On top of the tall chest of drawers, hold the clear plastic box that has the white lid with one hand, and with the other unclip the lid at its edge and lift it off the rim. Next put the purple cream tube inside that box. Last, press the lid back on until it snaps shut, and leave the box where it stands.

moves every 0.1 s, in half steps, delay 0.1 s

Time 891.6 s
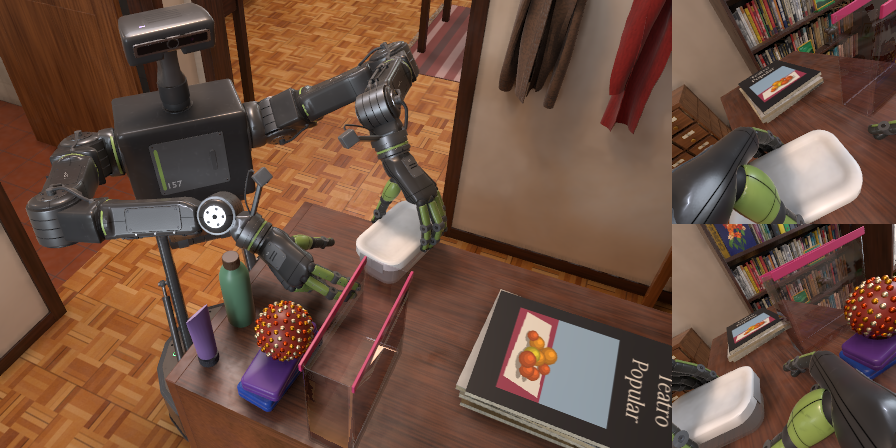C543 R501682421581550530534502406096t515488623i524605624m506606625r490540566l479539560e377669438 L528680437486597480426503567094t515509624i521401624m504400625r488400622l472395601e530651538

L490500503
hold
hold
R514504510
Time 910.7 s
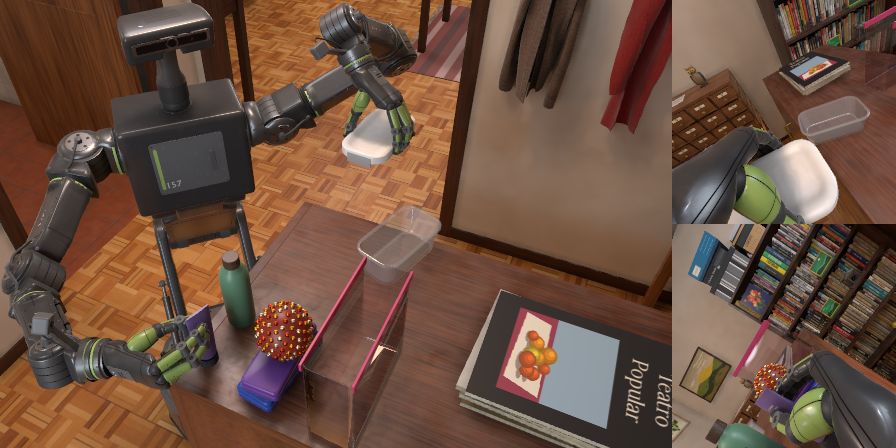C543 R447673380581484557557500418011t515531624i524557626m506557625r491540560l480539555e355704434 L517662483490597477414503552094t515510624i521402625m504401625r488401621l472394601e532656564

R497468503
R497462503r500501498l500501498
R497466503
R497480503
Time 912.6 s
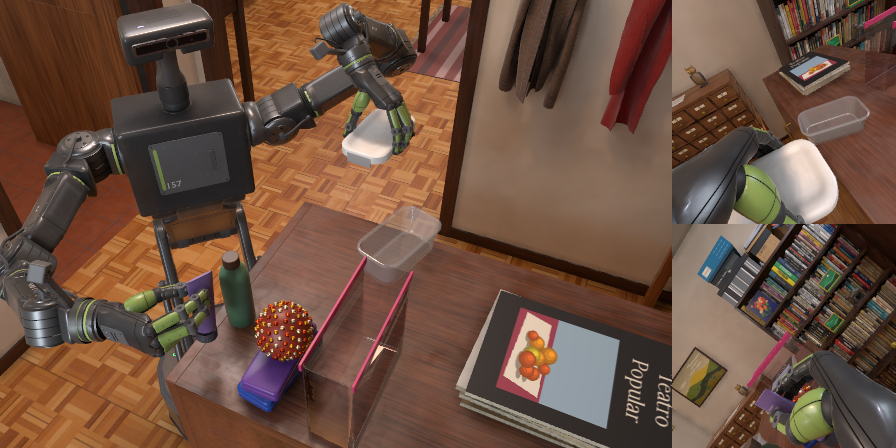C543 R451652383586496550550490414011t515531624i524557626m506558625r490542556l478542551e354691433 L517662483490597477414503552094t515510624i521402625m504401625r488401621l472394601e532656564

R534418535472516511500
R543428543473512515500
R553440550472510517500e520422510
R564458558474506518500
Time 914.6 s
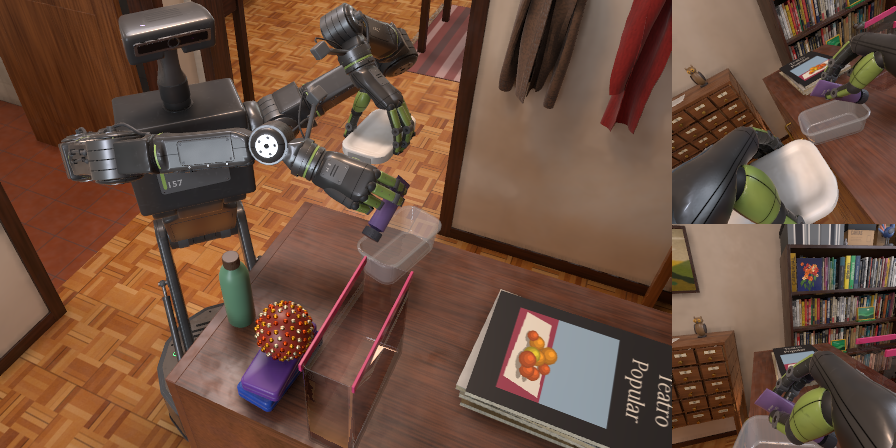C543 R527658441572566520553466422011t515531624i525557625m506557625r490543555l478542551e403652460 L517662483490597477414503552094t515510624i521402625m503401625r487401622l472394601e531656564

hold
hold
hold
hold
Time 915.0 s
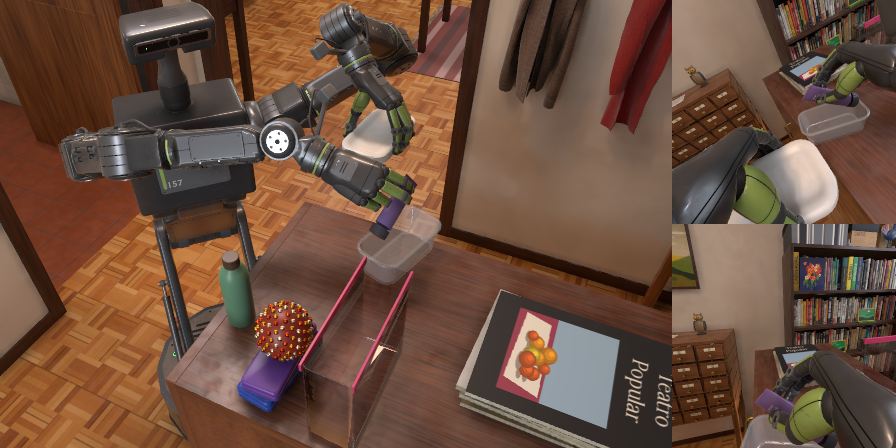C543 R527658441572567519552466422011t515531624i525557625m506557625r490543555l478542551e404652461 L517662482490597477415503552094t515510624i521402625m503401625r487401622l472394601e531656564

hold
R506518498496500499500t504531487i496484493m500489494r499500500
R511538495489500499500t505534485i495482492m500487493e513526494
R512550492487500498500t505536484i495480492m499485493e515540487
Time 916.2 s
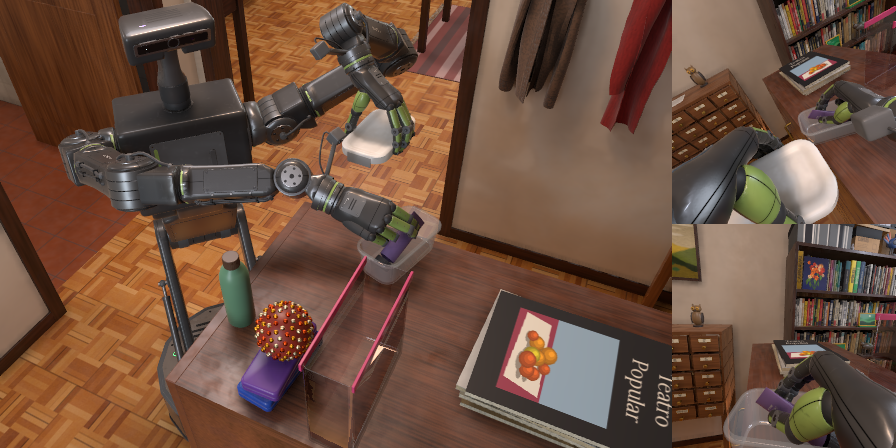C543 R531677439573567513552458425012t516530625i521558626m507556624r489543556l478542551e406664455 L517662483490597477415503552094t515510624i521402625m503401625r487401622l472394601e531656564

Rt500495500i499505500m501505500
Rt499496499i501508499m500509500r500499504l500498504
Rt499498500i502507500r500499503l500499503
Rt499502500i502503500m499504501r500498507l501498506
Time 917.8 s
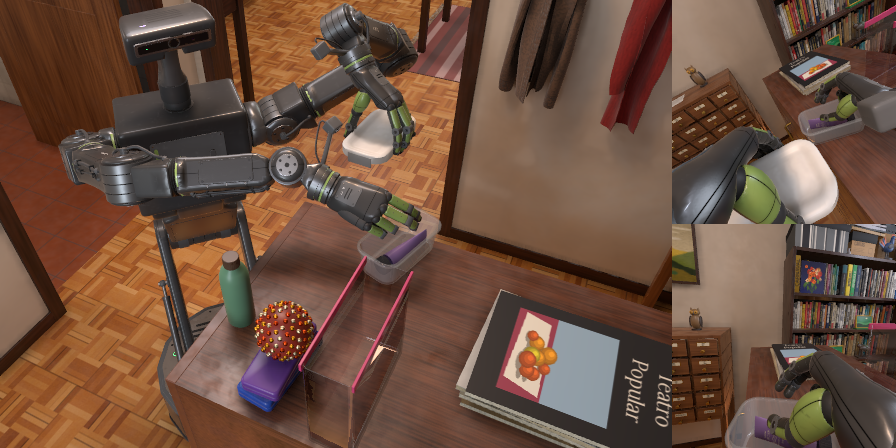C543 R528671440574566511550457424035t515522625i524572626m506572626r490540566l478539560e405661455 L517662483490597477414503552094t515510624i521402625m503401625r487401622l472394601e531656564

R415470497501516489500
R405478496500516487500 L498500482500502500500
R405480496501516489500 L502504453500504500500i500523501r501505500
R410480495501518489500 L506506427503508501500
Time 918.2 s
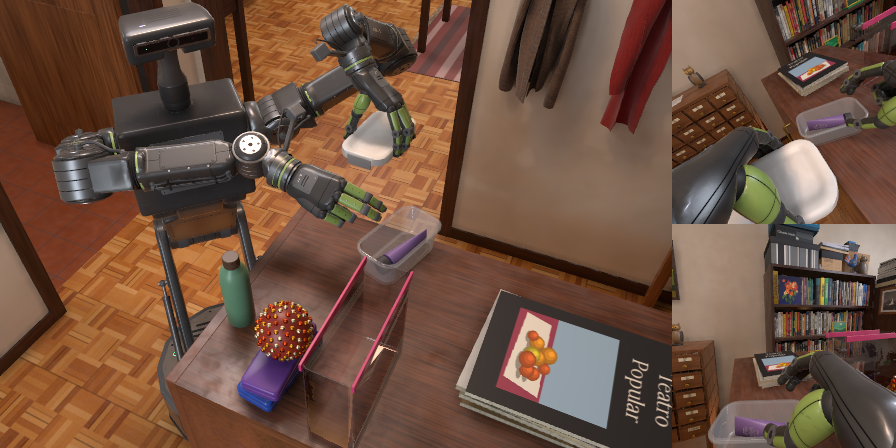C543 R508663438580559501535454419050t515515625i524579625m506579626r490540566l478539560e384654447 L518662478489597477415503553094t515510624i521402625m503401625r487401622l472394601e531654562

R415482495499516490500 L509508409501512502500
R425486496500514492500 L511510400498512501500e496480440
R439486498500512494500 L511510400498510501500e494482435
R460490500501508496500 L509512403498510501500e490484434
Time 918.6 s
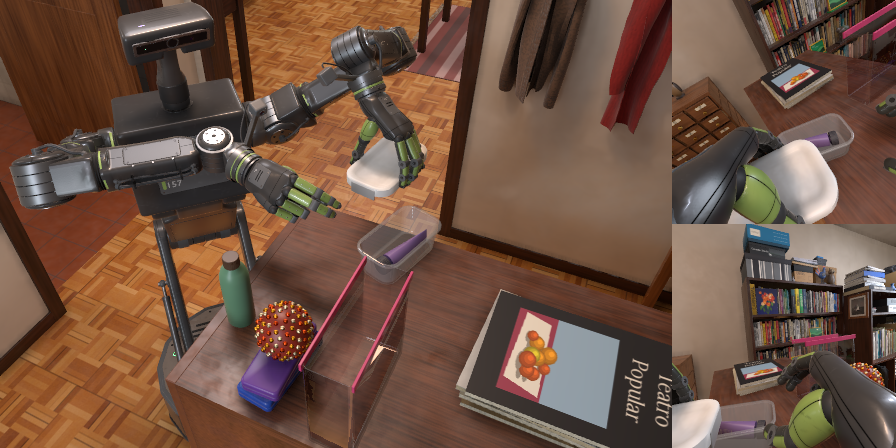C543 R492660437584553491522451416050t515515625i524580625m506579626r490540566l478539560e371652444 L520665456486597480420501560094t515510624i521402625m504401625r488401621l472394601e529648549

L507514410498510501500
R495498504 L507516420498510501500
L507520429498508501500
L504520440498506501500
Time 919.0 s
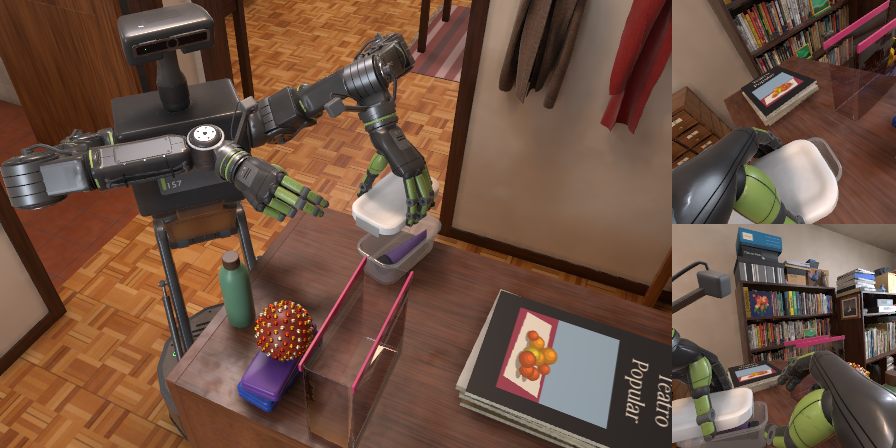C543 R490660437584553490521451415050t515515625i524580625m506579626r490540566l478539560e370652444 L522669438483597481425500566094t515510624i521402625m504401625r488401621l472394601e526646536

R496498501 L500516454
L498508473
L498500492499500498500
hold
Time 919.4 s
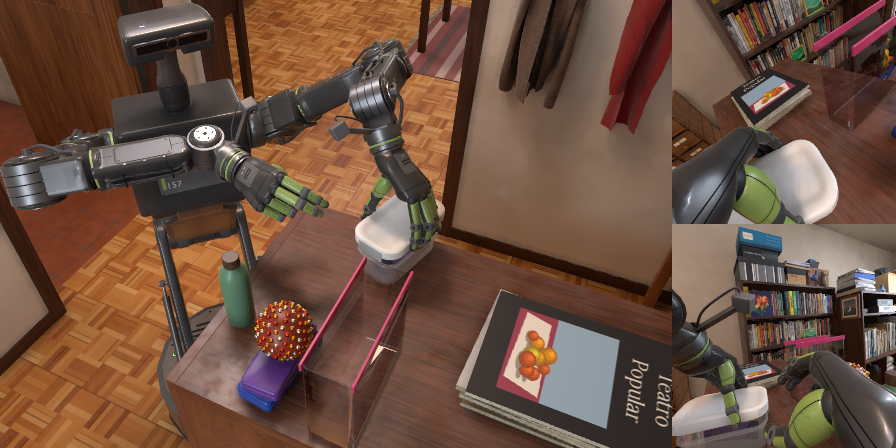C543 R490660437584553490521451415050t515515625i524580625m506579626r490540566l478539560e370652444 L523672431483597481426500567094t515510624i521402625m504401625r488401621l472394601e525646531

hold
hold
hold
hold
R497498499 L494496502
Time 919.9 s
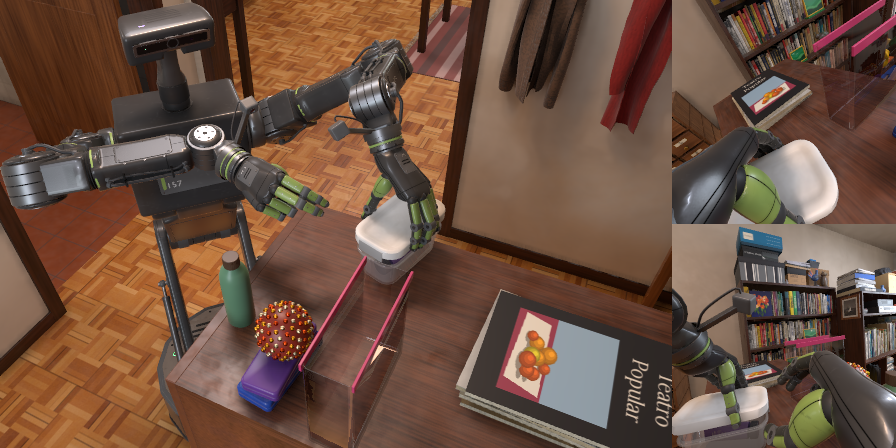C543 R490660437584553490521451415050t515515625i524580625m506579626r490540566l478539560e370652444 L523672431484597481426501567094t515510624i521402625m504401625r488401621l472394601e525646531

R497498499
hold
hold
L494502502499502496500
L490506501497504490500
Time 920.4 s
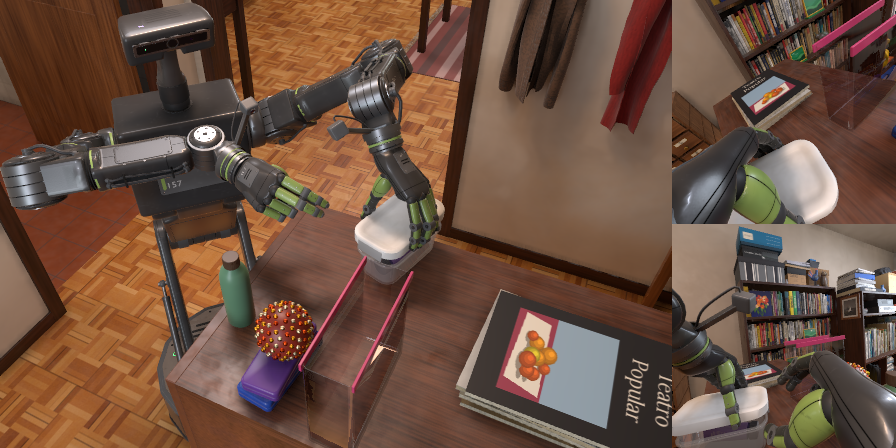C543 R490660436584553490521451415050t515515625i524580625m506579626r490540566l478539560e370652444 L523672431484597481426501567094t515510624i521402625m504401625r488401621l472394601e525646531

L490508501498502488500
L492510502499502490500
L494514502498502494500t500464503r500506501
R496498501 L497514503
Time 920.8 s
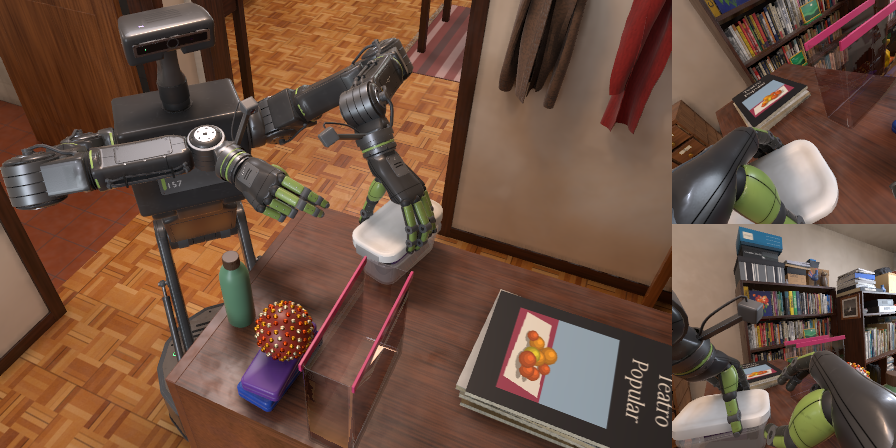C543 R490660436584553490521451415050t515515625i524580625m506579626r490540566l478539560e370652444 L522675431491597479428508569094t515510624i521402625m504401625r488401621l472394601e525646532

L502508506498500501500
L505502511
L505500509495500504500
L503498501492500507500
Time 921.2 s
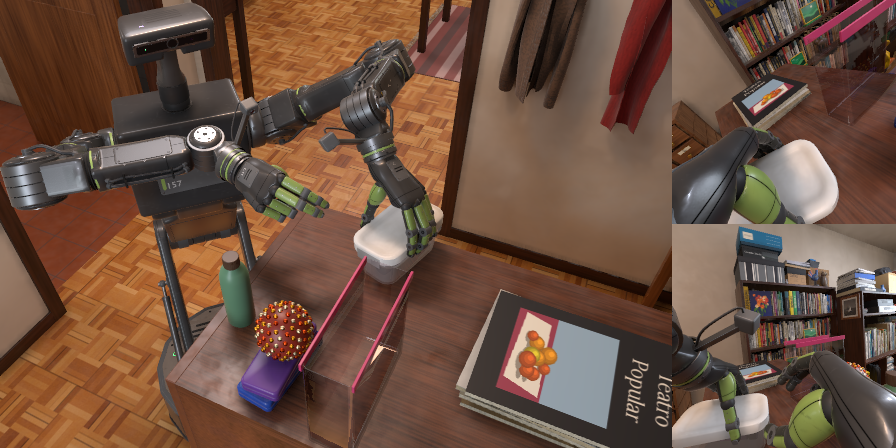C543 R490660436584553490521451415050t515515625i524580625m506579626r490540566l478539560e370652444 L523677432490597478428508569094t515511623i521402625m504402626r487401621l472394601e527648534

L503498497
L505498494
L501500496503500503500
L497502499506500506500
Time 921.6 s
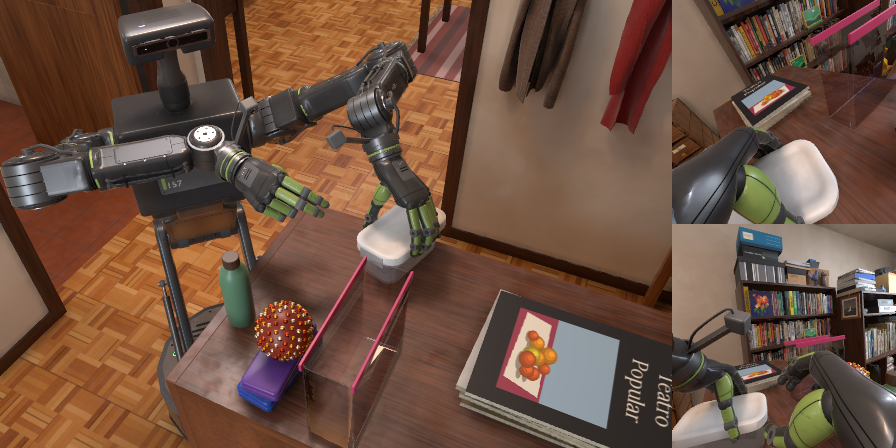C543 R490660436584553490521451415050t515515625i524580625m506579626r490540566l478539560e370652444 L524677431487596475428508568094t515511623i521402625m504402626r487402621l472394601e528649534

L498502501506500506500
L498504501506500506500
L496508501
L496512501
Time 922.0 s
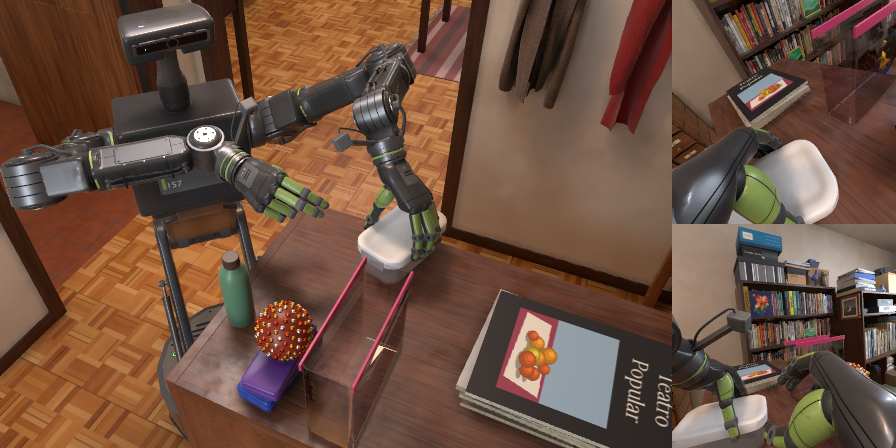C543 R490660436584553490521451415050t515515625i524580625m506579626r490540566l478539560e370652444 L524679431482596480427501569094t515511623i521402625m504402626r487402621l472394601e527649532

L497512503
L499514503
L498514501
L498514501
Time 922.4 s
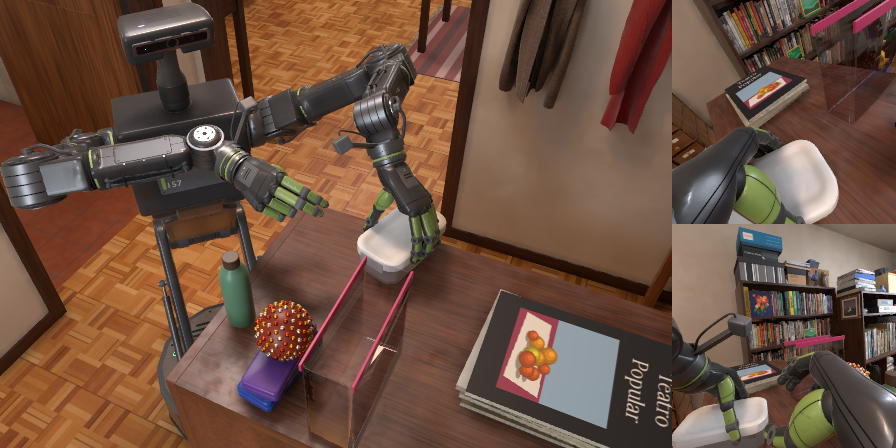C543 R490660437584553490521451415050t515515625i524580625m506579626r490540566l478539560e370653444 L524680431483596479427502569094t516511623i521402625m504402625r488401621l472394601e528650533

hold
hold
L496504501
L496496501e502506493
L496490501e500504494
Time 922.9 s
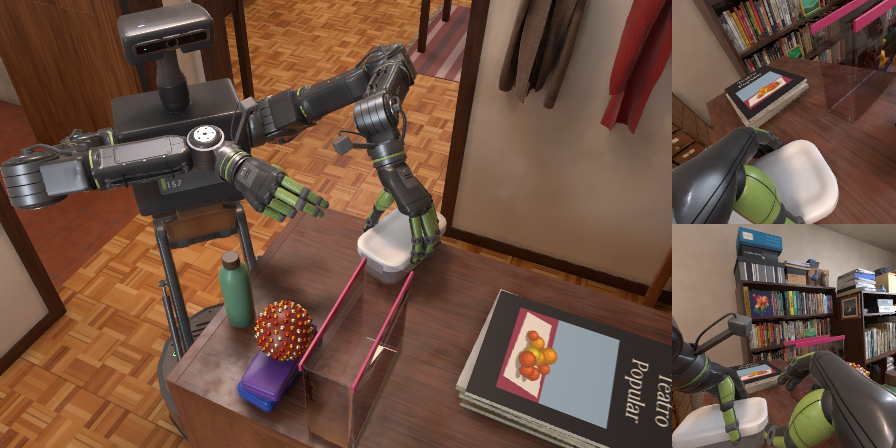C543 R490660436584553490521451415050t515515625i524580625m506579626r490540566l478539560e370653444 L524680431482596480427501569094t516511623i521402625m504402625r488402621l472394601e528650532

L497484503
L495484504
hold
hold
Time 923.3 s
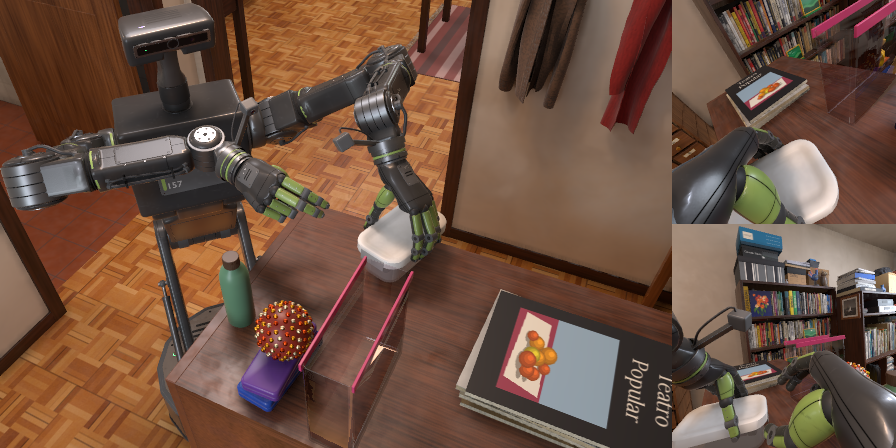C543 R490660436584553490521451415050t515515625i524580625m506579626r490540566l478539560e370653444 L524678431482596480427501569094t516511623i521402625m504402626r487402621l472394601e527650532

hold
hold
hold
hold
L504496499500490500500t498464503
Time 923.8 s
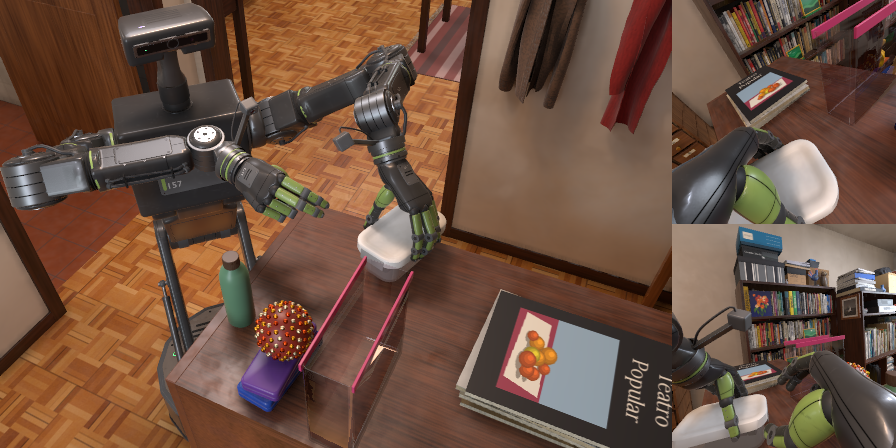C543 R490660436584553490521451415050t515515625i524580625m506579626r490540566l478539560e370653444 L524678431482596480427501569094t516511623i521402625m504402626r487402621l472394601e527650532

L511496496500480500500
L515496493500474500500
L517494493500472500500
L517494493501472497500
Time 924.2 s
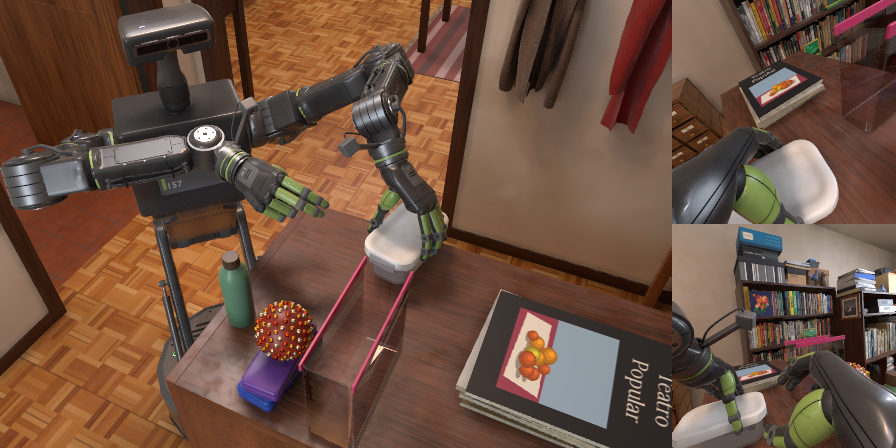C543 R490660436584553490521451415050t515515625i524580625m506579626r490540566l478539560e370653444 L528678429485596477416500554093t515511623i521402625m504402625r487402621l472394601e525647529

L515496493501472497500
L515496493500472500500
L517496493500470500500
L517496493500472500500
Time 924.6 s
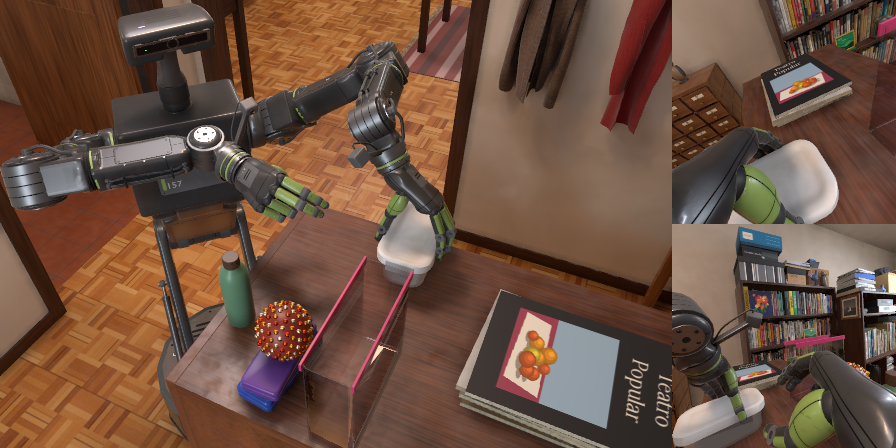C543 R490660436584553490521451415050t515515625i524580625m506579626r490540566l478539560e370653444 L533678427491596475406500534093t515511623i521402625m504402625r487402621l472394601e521644524

L515496493499472498500
L513496494499474498500
L509498495500480500500t500464504r500505500
L504504499502488499500
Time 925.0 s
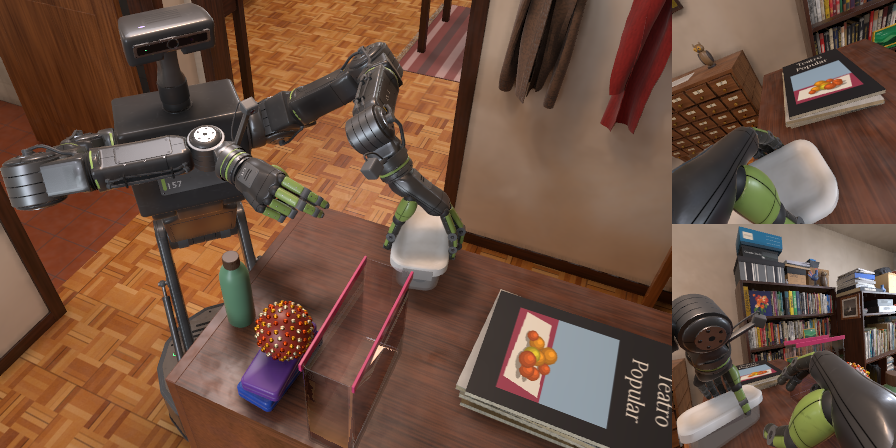C543 R490660436584553490521451415050t515515625i524580625m506579626r490540566l478539560e370653444 L536678425496596473401501516094t515511623i521402625m504402625r487402621l472394601e518643519

L501510502
L499506503
hold
hold
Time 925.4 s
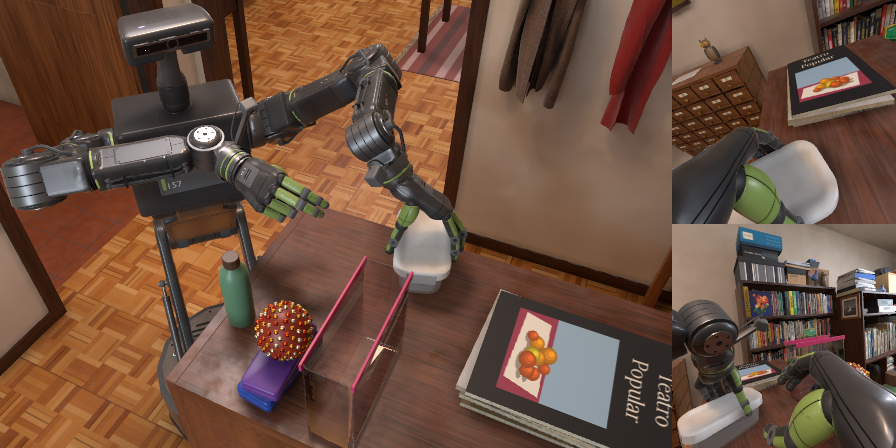C543 R490660436584553490521451415050t515515625i524580625m506579626r490540566l478539560e370653444 L537680425497596474401501514094t515512623i521402625m504402626r487402621l472394601e518643518

hold
L496500501498500501500t500482504i500511502m500507501r500503500
Lt500499500i500500501m500500501r500500501
Lt500502499i500498500m500498500r500498500l500498498
Lt500504498i500496500m500496500r500496500l500496497
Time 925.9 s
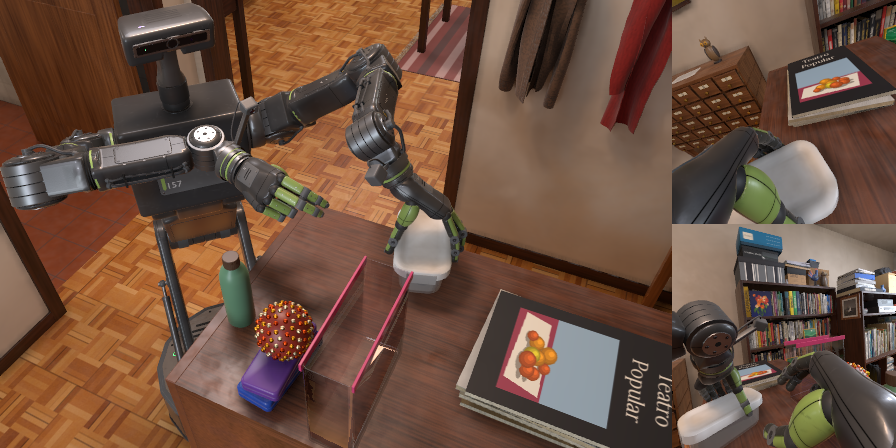C543 R490660436584553490521451415050t515515625i524580625m506579626r490540566l478539560e370653444 L537680425497596473401501514096t515513622i521400625m504400626r487400621l472394601e518643519

L496498501t500508495i500489497m500488497r500486497l500492494
Lt500509494i500487495r500488497l500496497
Lt500503498i500492497l500500501
Lt502497502i500498499r500499500l500503503
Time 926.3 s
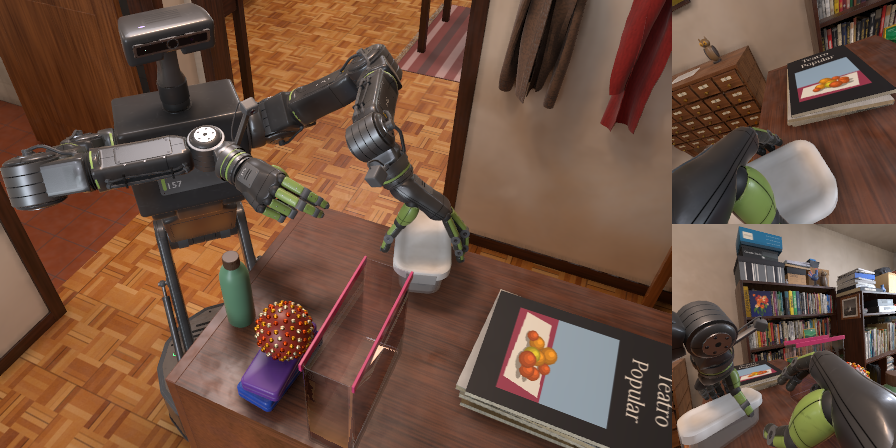C543 R490660436584553490521452415050t515515625i524580625m506579626r490540566l478539560e370653444 L537680425497596473401501514096t515522617i521388621m503389623r487388618l472389597e518643519

Lt499495503
Lt500497501
Lt500499500
hold
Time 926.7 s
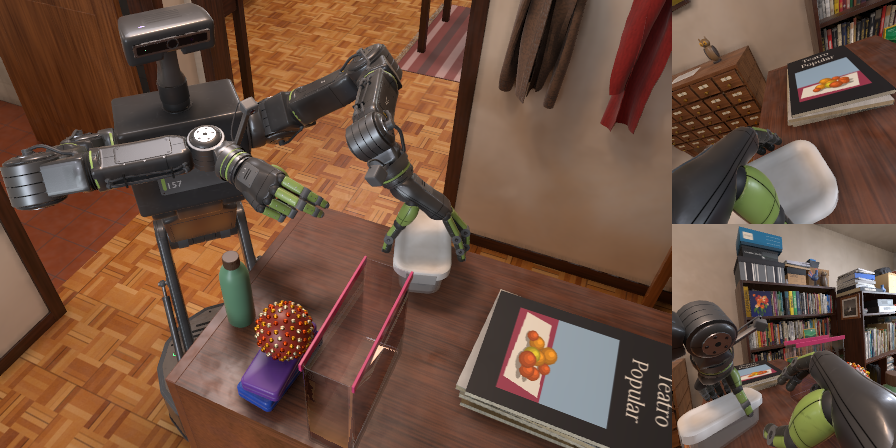C543 R490660436584553490521451415050t515515625i524580625m506579626r490540566l478539560e370653444 L537680425497596473401501514096t515517620i521389621m503389623r487388619l472391599e518643519

L497486503
L497466505t499500500e498500494
L493446513500504500500e503502497
L488432521500508500500e500494508
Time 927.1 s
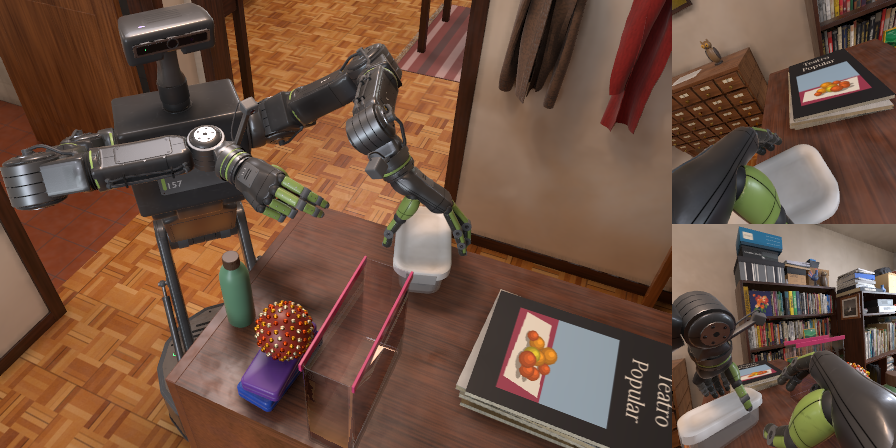C543 R490660436584553490521451415050t515515625i524580625m506579626r490540566l478539560e370652444 L537673426496596473401501516096t515517620i521389621m503389623r487388619l472391599e518643519

L480426529500514500500e498486520
L470428537500522500500
L470440537500524500500
L475452529500520500500
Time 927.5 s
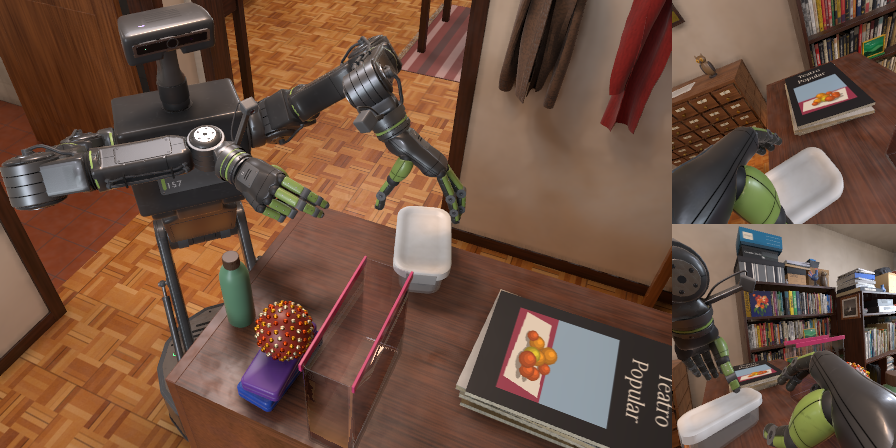C543 R490660437584553490521451415050t515515625i524580625m506579626r490540566l478539560e370652444 L532659433492596474404501529096t515517620i521389621m503389623r487388619l472391599e518640525

L484470517502512499500
L491486505
L494496500
hold
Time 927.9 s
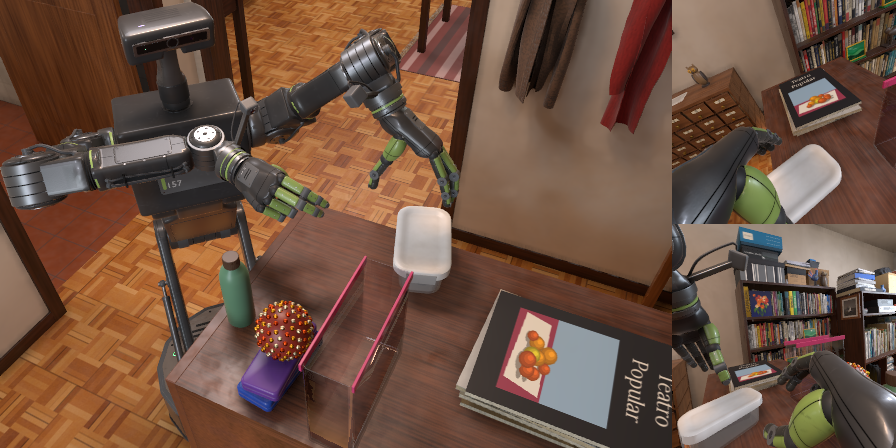C543 R490660436584553490521452415050t515515625i524580625m506579626r490540566l478539560e370652444 L530655435491596475406500535096t515517620i521389621m503389623r487388619l472391599e518639527

hold
hold
L497496503
L497496503
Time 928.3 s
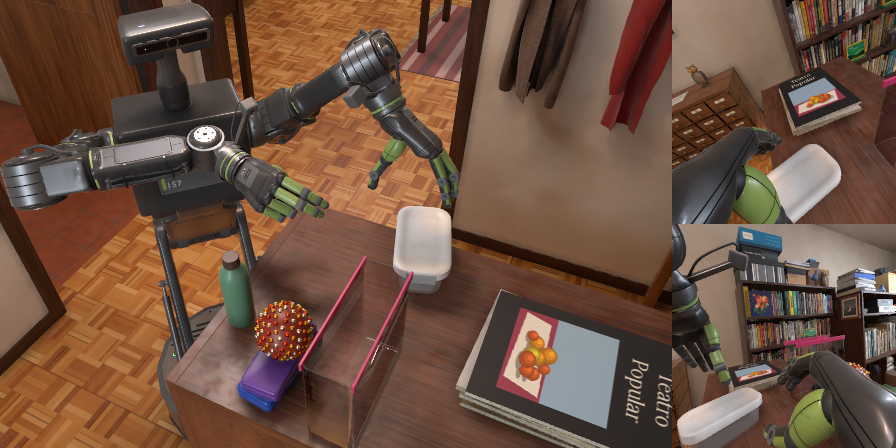C543 R490660436584553490521451415050t515515625i524580625m506579626r490540566l478539560e370652444 L530655435491596475406500534096t515517620i521389621m503389623r487388619l472391599e518639527

hold
hold
hold
hold
